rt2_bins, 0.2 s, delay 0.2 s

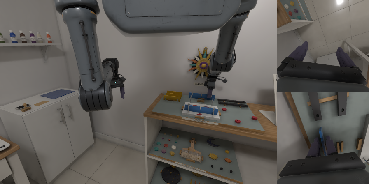R 513 -518 53, 0 1 -100, -86 51 1, 24. L 359 200 148, 0 0 -100, -50 87 0, 94. Base. Camera -425 118 456, 94 -8 -33, -9 -99 -4

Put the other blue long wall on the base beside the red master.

0 128 128 128 127 127 128 254 128 128 128 128 128 128 0 128 128 128
